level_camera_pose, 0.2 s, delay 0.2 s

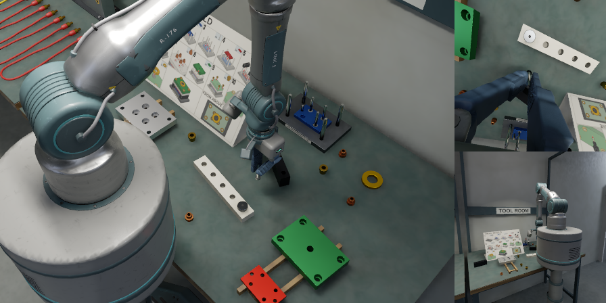R 76 1042 769, -1 100 0, -67 0 74, 6. Base. Camera 1156, 0 79 62, 100 0 0
R519761442499600500433500574006 B500500500

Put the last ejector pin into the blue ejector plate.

R545761449500600500438500579000
